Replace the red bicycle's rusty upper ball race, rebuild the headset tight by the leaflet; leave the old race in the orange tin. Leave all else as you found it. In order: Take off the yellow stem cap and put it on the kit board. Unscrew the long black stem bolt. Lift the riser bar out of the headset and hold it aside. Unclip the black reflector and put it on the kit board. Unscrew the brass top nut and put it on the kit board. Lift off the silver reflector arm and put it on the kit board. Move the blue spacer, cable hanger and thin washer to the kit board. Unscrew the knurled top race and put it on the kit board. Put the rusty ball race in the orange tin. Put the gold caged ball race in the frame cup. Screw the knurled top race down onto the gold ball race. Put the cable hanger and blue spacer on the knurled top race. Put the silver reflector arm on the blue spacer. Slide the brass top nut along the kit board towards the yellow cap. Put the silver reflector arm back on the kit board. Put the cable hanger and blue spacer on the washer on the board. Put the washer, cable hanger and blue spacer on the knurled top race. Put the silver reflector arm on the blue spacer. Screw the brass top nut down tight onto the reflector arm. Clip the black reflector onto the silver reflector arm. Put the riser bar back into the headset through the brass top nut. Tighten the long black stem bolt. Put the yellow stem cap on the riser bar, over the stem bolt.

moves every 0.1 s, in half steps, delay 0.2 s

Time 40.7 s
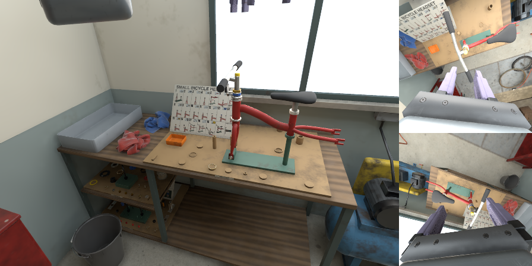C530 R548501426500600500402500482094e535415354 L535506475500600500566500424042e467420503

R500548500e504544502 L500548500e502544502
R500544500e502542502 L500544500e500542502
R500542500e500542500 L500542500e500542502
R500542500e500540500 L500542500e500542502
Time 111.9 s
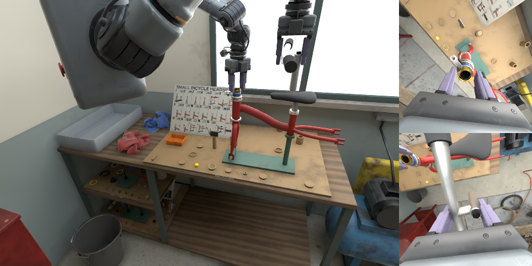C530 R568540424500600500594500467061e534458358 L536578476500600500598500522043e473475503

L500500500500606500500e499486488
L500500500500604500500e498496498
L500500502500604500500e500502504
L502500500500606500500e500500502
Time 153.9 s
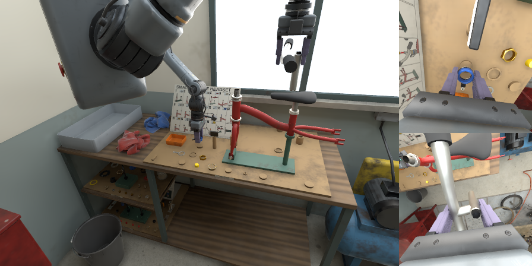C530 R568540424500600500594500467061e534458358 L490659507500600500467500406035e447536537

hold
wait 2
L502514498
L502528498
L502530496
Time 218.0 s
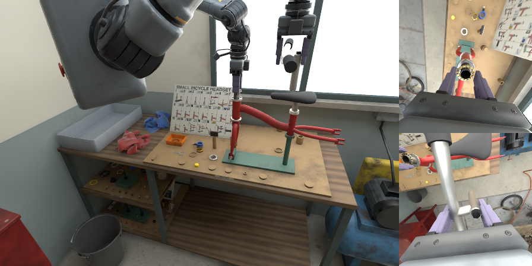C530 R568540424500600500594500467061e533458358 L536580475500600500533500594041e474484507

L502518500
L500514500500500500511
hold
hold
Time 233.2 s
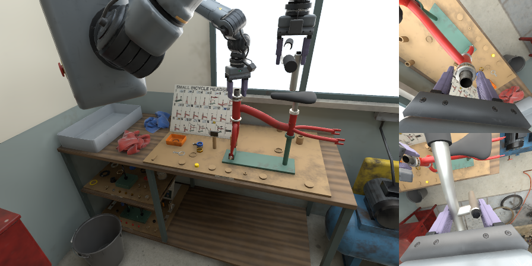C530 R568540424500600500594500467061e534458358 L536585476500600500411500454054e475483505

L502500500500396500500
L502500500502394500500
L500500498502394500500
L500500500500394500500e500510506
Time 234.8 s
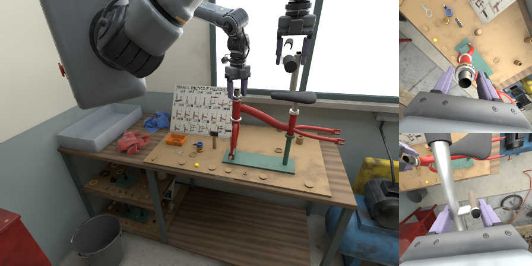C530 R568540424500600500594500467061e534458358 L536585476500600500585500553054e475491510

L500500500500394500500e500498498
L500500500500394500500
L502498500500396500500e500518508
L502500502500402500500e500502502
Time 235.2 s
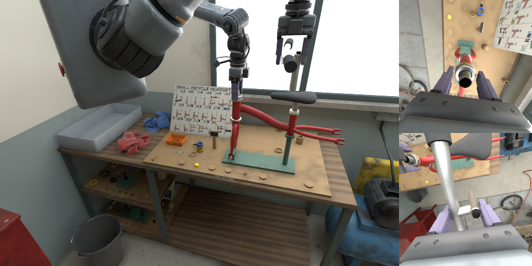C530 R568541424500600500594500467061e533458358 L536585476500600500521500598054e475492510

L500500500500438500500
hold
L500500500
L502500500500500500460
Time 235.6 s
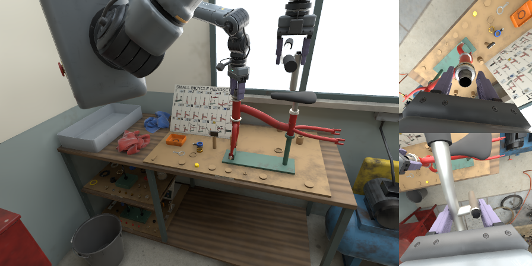C530 R568540424500600500594499467061e534458358 L536585475500600500464500593054e475493510

L502500500500500500460
L500500500500500500460
hold
L500498500500500500460
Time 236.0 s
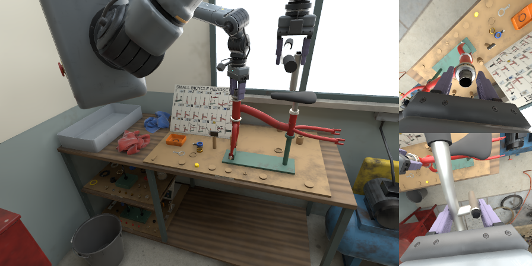C530 R568540424500600500594500467061e534458358 L536585475500600500464500593048e475493510

L500498500500500500490
L500498500500500500490
L500498500500500500490
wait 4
L500498502500516500500e498490498
L500498502500536500500
L500498502500564500500
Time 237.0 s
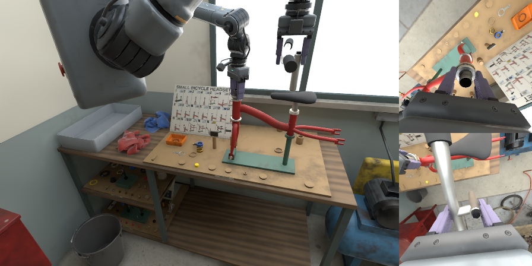C530 R568540424500600500594500467061e534458358 L536585475500600500466500594044e475492510

L500498502500590500500e498474490
L500498502500602500500
L500498502500604500500
L500500502500604500500e499470484
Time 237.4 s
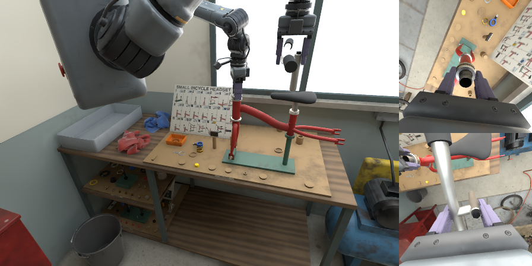C530 R568540424500600500594500467061e533458358 L536585475500600500519500598044e475488508

L502500502500604500500
L502500504500604500500
L502500504500604500500e499470478
L502500504500604500500
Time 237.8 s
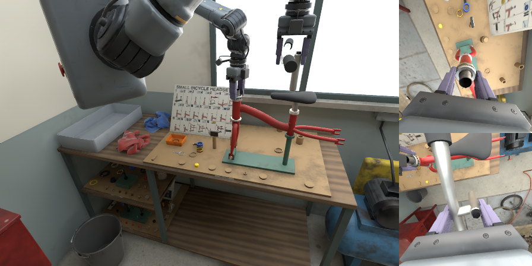C530 R568540424500600500594500467061e534458358 L536585475500600500583500556044e475482505

L502500504502604500500e501488488
L502500504502604500500e500498496
L504500504500604500500e500498498
L504500504500604500500e500498498
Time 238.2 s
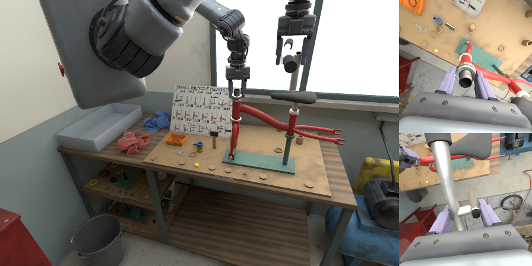C530 R568541424500600500594500467061e534458358 L536585475500600500598500481044e474478502

L504500504500604500500e500504502
L504500504500602498500e500500500
L504500504500602498500e500498498
L506500504500604498500e500502502
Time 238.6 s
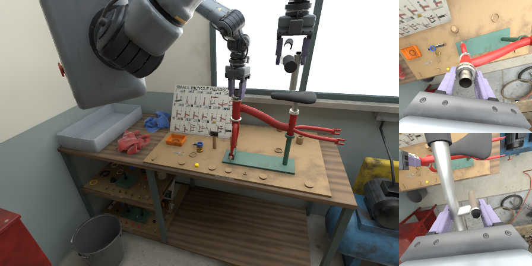C530 R568541424500600500594500467061e534458358 L535585475499600500556500417044e474478502

L506500502500604498500e500500500
L506500502500604498500e500498498
L506500502500604498500e500502502
L506500502500604498500e500504506
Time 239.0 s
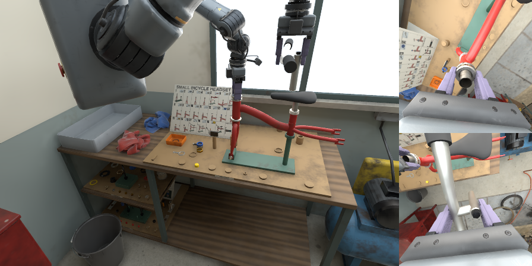C530 R568540424500600500594500467061e534458358 L535585475499600500482500402044e475478501

L506500500498604498500e500500502
L504500500498604500500e500500500
L504500500500604500500e500502502
L504500500498604500500e500500500
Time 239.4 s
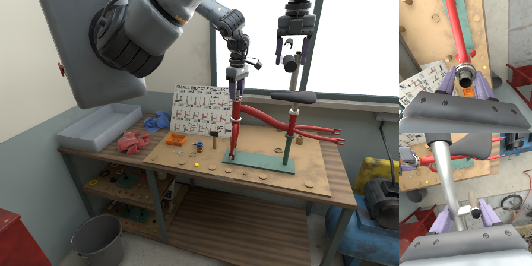C530 R568540424500600500594500467061e534458358 L536585476500600500418500443044e475478501

L504500500498598500510e500500500
L504500500500560500500
L502500500500520500500
hold
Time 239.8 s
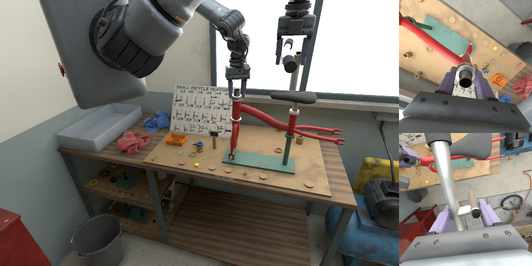C530 R568540424500600500594500467061e534458358 L536585476500600500401500512044e475478501

L502500500500500500500
hold
L502500500500492500500
L502500500500456500500
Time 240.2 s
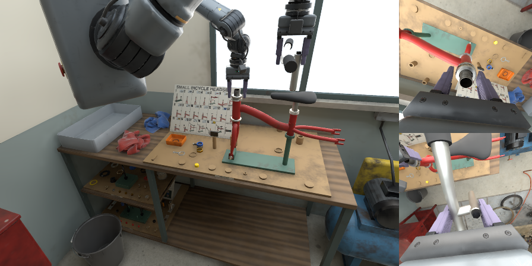C530 R568540424500600500594500467061e534458358 L536585476500600500401500516054e475478501

L500498500500416500500
L500500500500398500500
L500500500500394500500
L500500500500394500500
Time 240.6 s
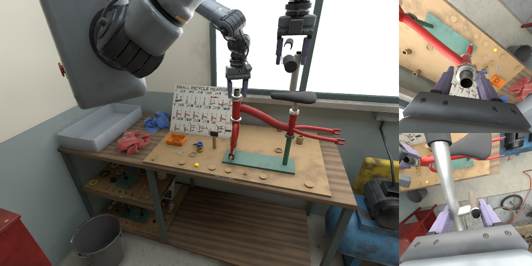C530 R568540424500600500594500467061e534458358 L536585476500600500404500473054e475482504

L502500500500394500500
L502500500500394500500
L500500500502394500500
L500500500502394500500
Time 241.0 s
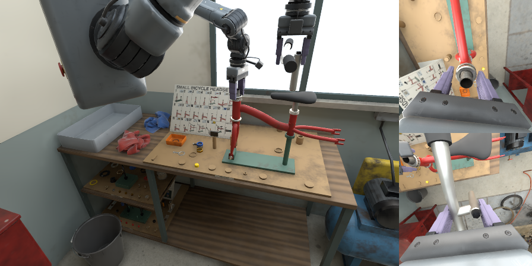C530 R568540424500600500594500467061e534458358 L536585476500600500453500412054e475489509

L502500500500394500500e500510504
L502500500500396500500e500500500
L500498500500394500500e500498500
L500500500500394500500e500496498
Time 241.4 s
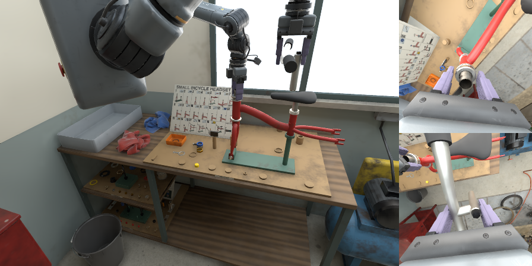C530 R568540424500600500594500467061e534458358 L536585476500600500531500405054e475492510

L500500500500394500500e500500500
L500500498500394500500e500500500
L500498500500394500500e500500500
L500500500500394500500e500498498
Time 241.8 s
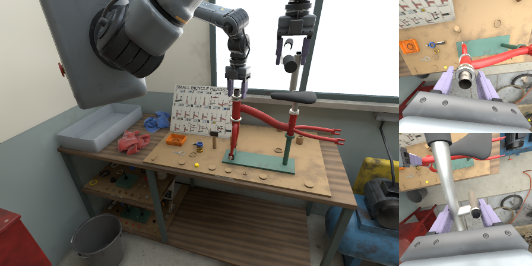C530 R568540424500600500594500467061e534458358 L536585476500600500590500457054e475492510

L502500500500394500500
L502498500500394500500e500500500
L500500502500396500500e500494498
L500500500500396500500e500496498
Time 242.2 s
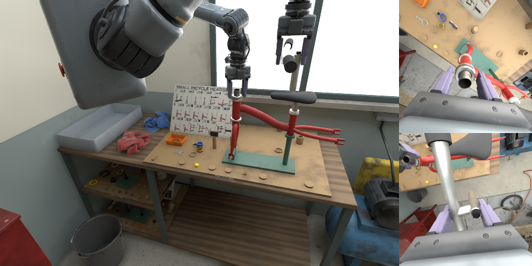C530 R568540424500600500594500467061e533458358 L536585475500600500594500535054e475492510

L500500500500394500500e500500500
L500498500500394500500e500500500
L502498500500394500500e500500500
L500500500500394500500e500504502
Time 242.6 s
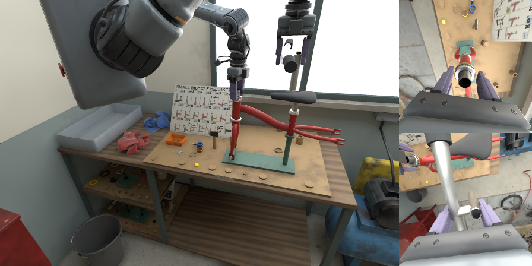C530 R568540424500600500594500467061e534458358 L536585476500600500540500592054e475492510

L500500500500402500500
L500500500500438500500
hold
hold
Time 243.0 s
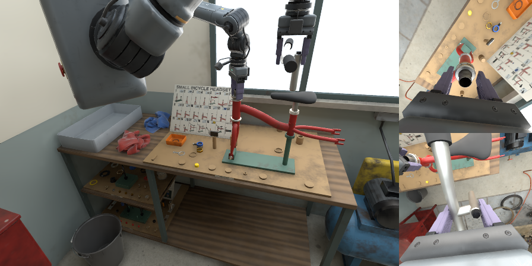C530 R568540424500600500594500467061e534458358 L536585476500600500468500595054e475494511

L502500500500500500460
L502500500500500500460
L500500500500500500460
hold
hold
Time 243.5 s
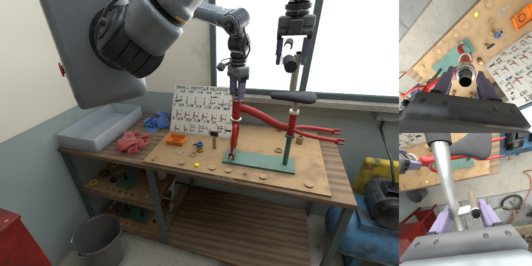C530 R568540424500600500594500467061e534458358 L536585476500600500464500593054e475494511

L502500500500500500460
L500500502500500500490
L500500502500500500490
L500500502500500500490
hold
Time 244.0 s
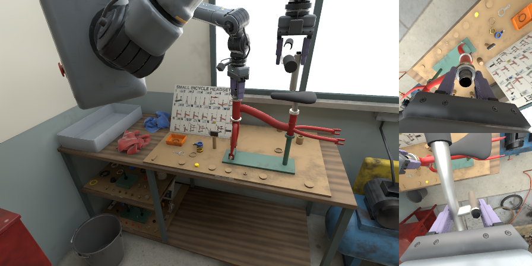C530 R568540424500600500594500467061e534458358 L536585475500600500464500593044e475494511

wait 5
L500500500500516500500
L502500500500536500500e500486494
L502500502500564500500
L500500502500590500500
L500500502500602500500e499472488
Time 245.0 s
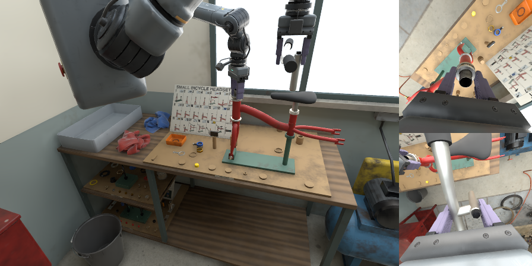C530 R568540424500600500594500467061e534458358 L536585475500600500482500598044e475492510

L500500502500604500500
L502500502500604500500
L502500502500604500500e499472484
L502500504500602500500
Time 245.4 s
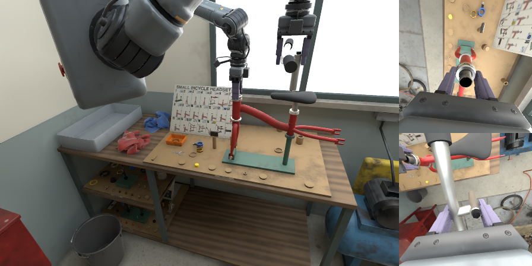C530 R568540424500600500594500467061e534458358 L536585475500600500555500583044e475486507

L502500504500602500500
L502500504500604500500e499470478
L502500504500604500500
L504500504502604500500e499486488
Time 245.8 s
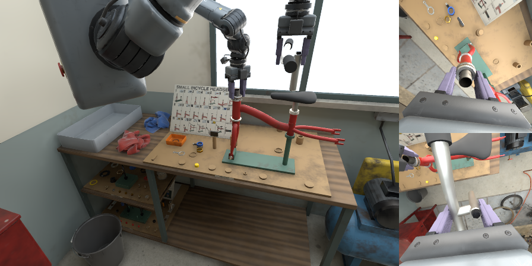C530 R568540424500600500594500467061e534458358 L536585475500600500598500520044e475480503

L504500504502604498500e502502498
L504500504500602498500e500504504
L504500504500602498500e500498498
L504500504500604498500e500498498
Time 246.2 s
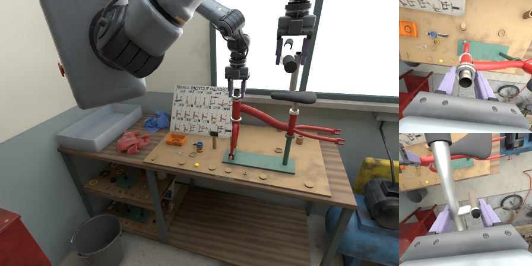C530 R568540424500600500594500467061e534458358 L535585475499600500584500445044e474478502

L506500504500604498500e500502502
L506500504500604498500e500504504
L506500502500604498500e500502502
L506500502500604498500e500500502
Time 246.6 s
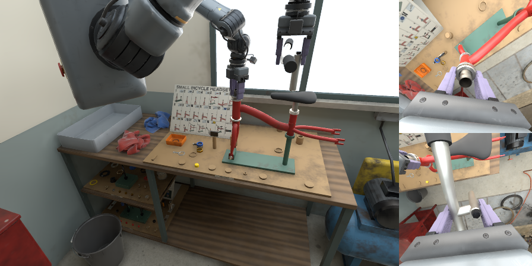C530 R568541424500600500594500467061e534458358 L535585475499600500520500402044e475478501

L506500502498604498500e500500502
L506500502498604498500e500500502
L506500500498602500500e500502502
L506500500498602500500e500502500
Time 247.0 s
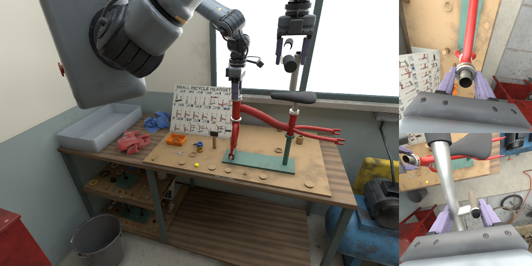C530 R568540424500600500594500467061e534458358 L535585476500600500445500416044e475478501

L504500500498604500500e500502500
L504500500498604500500e500504504
L504500500500598500510
L504500500500560500500
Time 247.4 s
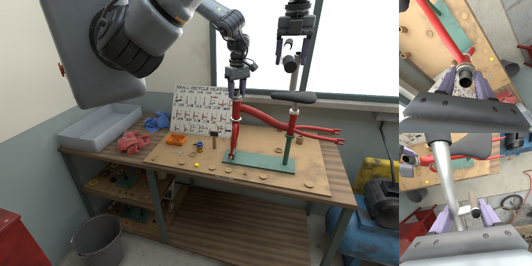C530 R568541424500600500594500467061e534458358 L536585476500600500402500479044e474478501

hold
L502500500500504500500
hold
hold
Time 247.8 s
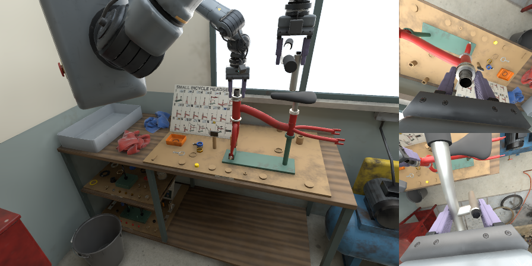C530 R568540424500600500594500467061e534458358 L536585476500600500401500515054e474477500

L502500498500492500500
L502500498500454500500
L500500500500414500500
L500500500500398500500
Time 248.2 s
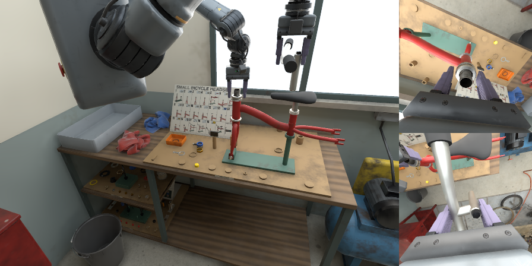C530 R568540424500600500594500467061e534458358 L536585475500600500400500509054e475478501

L502500502500396500500
L502500500500394500500
L500500500500394500500
L500500500500394500500
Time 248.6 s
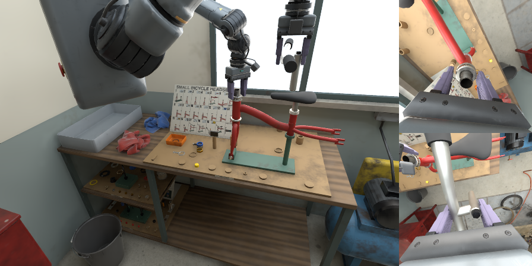C530 R568540424500600500594500467061e534458358 L536585476500600500422500437054e475484506

L500500500500394500500
L502498500500394500500
L502498500502396500500e502520506
L500500500502394500500e500506502
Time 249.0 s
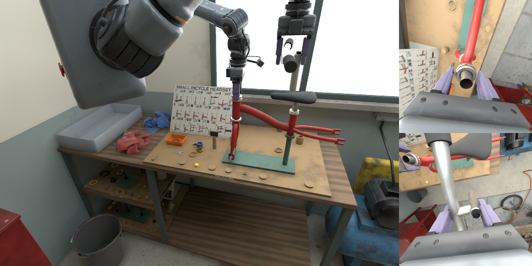C530 R568540424500600500594500467061e534458358 L536585476500600500491500400054e475491510

L500500498500394500500e500496498
L500500500500394500500e500498500
L502500500500396500500e500496498
L502500500500394500500
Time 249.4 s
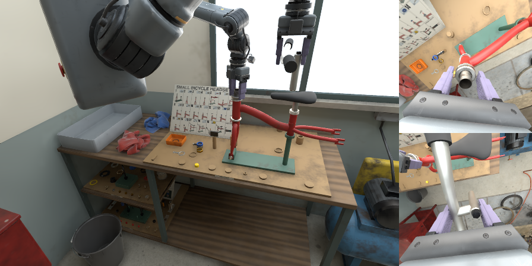C530 R568540424500600500594500467061e534458358 L536585476500600500566500425054e475492510

L500500500500394500500e500500500
L500500500500394500500e500496498
L500498500500394500500e500496498
L500500500500394500500e500502502
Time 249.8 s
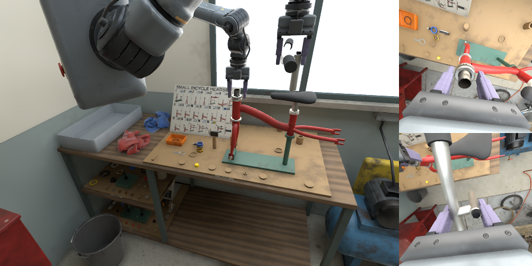C530 R568540424500600500594500467061e534458358 L536585476500600500600500495054e475492510

L500498500500394500500e500500500
L502500500500394500500e500498498
L500500500500394500500e500500500
L502498500500394500500e500496498
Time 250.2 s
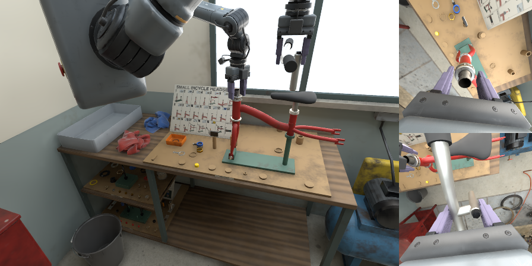C530 R568540424500600500594500467061e533458358 L536585476500600500573500569054e475492510

L502500500500394500500
L500500500500394500500e500516508
L500500500500402500500e500502502
L502498502500438500500
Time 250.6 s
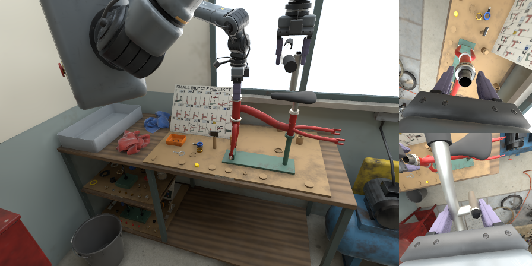C530 R568540424500600500594500467061e534458358 L536585475500600500501500600054e475493510

hold
L500500500
L500500500500500500460
L500500500500500500460
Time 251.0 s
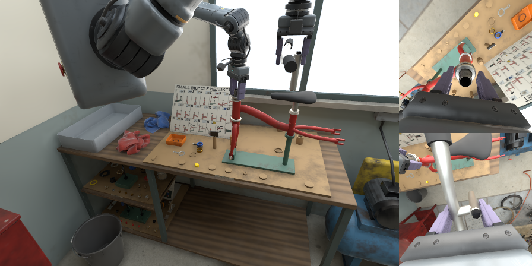C530 R568540424500600500594500467061e534458358 L536585476500600500464500593054e475493510

L500500500500500500460
L500500500500502500460
L500500500500500500490
L500500500500500500490
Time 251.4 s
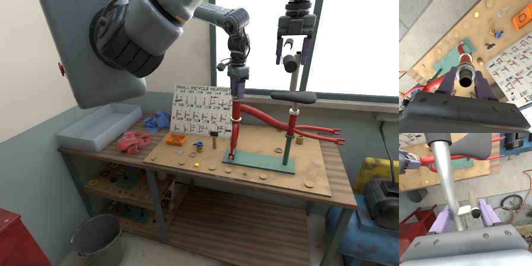C530 R568540424500600500594500467061e534458358 L536585475500600500464500593044e475493510

L500500500500500500490
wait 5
L500500500500516500500e500488494
L500500500500536500500
L500500500500564500500
L500500502500590500500
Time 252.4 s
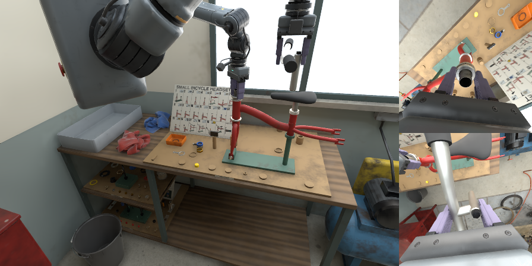C530 R568540424500600500594500467061e534458358 L536585475500600500472500596044e475491510

L500500502500602500500e499472488
L500500502500602500500
L500500502500602500500
L502500502500602500500e499470482
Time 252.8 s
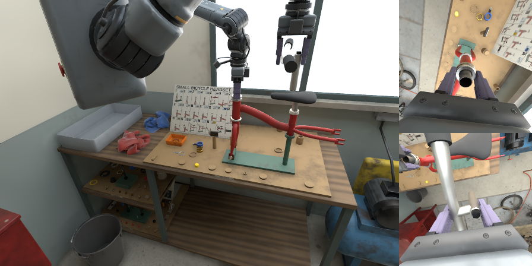C530 R568540424500600500594499467061e534458358 L536585475500600500538500592044e475486507

L502500504500604500500
L502500504500604500500
L502500504500602500500
L502500504500602500500
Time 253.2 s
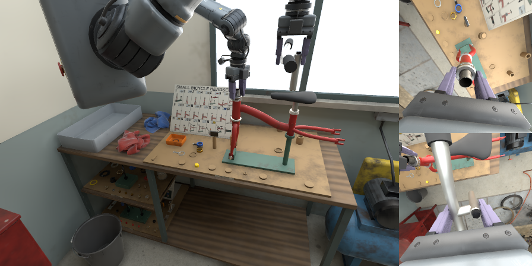C530 R568540424500600500594500467061e534458358 L536585475500600500592500538044e475480503

L504500504500602498500e500494494
L504500504500602498500e500502500
L504500504500604498500e500502502
L504500504500604498500e500504504
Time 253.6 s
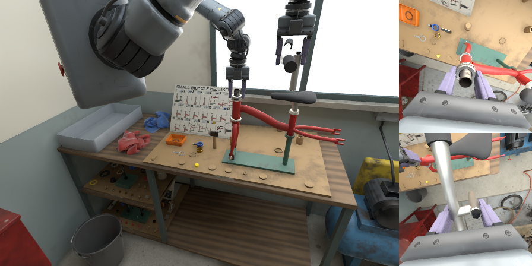C530 R568541424500600500594500467061e534458358 L536585475499600500593500462044e475478501

L506500504500602498500e500500502
L506500504500602498500e500500500
L506500504500604498500e500502502
L506500502500604498500e500500500
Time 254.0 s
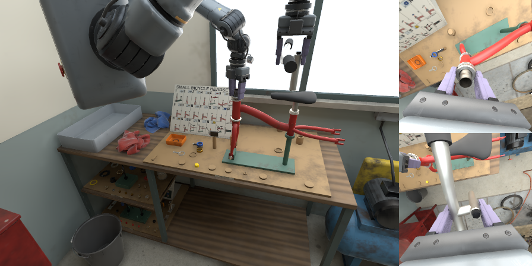C530 R568540424500600500594500467061e534458358 L535585475499600500539500408044e475478501

L506500502498602498500e500498500
L506500502498602498500e500502504
L506500502498604498500e500506506
L506500500498604498500e500502500
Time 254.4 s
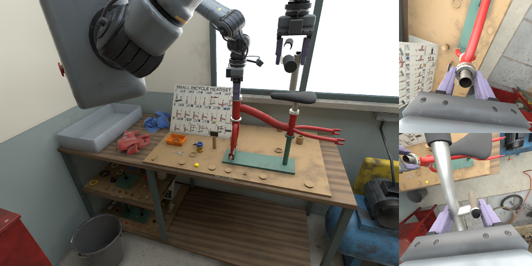C530 R568540424500600500594500467061e534458358 L535585475499600500463500407044e475478501

L506500500498602500500e500502500
L506500500498602500500e502504502
L504500500498602500500e502504502
L504500500500596500510e500504502
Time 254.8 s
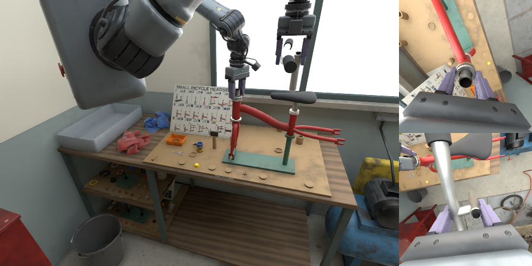C530 R568540424500600500594500467061e534458358 L536585476500600500408500461044e474478501

L504500500500560500500
L504500500498520500500
hold
L502500500
